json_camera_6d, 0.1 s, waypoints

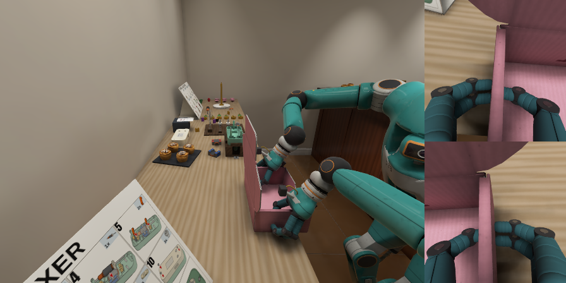R 176 160 780, -52 77 36, 4 -40 91, 5, tips 0 -16 130, 12 6 128, -12 6 127. L 179 252 563, -56 76 34, 0 -40 91, 5, tips 0 11 128, 12 -11 130, -12 -11 129. Base. Camera 479, -3 -92 -40
{"right": {"position": [0.176, 0.160, 0.780], "rotation": [-0.852, -0.491, -0.183, 0.036, -0.403, 0.914], "gripper": 0.005, "thumb": [0.000, -0.016, 0.130], "index": [0.012, 0.006, 0.128], "middle": [-0.012, 0.006, 0.127]}, "left": {"position": [0.179, 0.252, 0.563], "rotation": [-0.829, -0.512, -0.223, 0.003, -0.404, 0.915], "gripper": 0.005, "thumb": [0.000, 0.011, 0.128], "index": [0.012, -0.011, 0.130], "middle": [-0.012, -0.011, 0.129]}, "base": [0.000, 0.000, 0.000]}

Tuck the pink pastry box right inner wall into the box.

{"right": {"position": [0.176, 0.170, 0.782], "rotation": [-0.807, -0.552, -0.210, 0.033, -0.398, 0.917], "gripper": 0.000, "thumb": [0.000, -0.010, 0.125], "index": [0.012, 0.003, 0.127], "middle": [-0.012, 0.003, 0.127]}, "left": {"position": [0.179, 0.260, 0.566], "rotation": [-0.807, -0.542, -0.236, 0.001, -0.400, 0.917], "gripper": 0.000, "thumb": [0.000, 0.006, 0.125], "index": [0.012, -0.007, 0.128], "middle": [-0.012, -0.007, 0.128]}, "base": [0.000, 0.000, 0.001]}
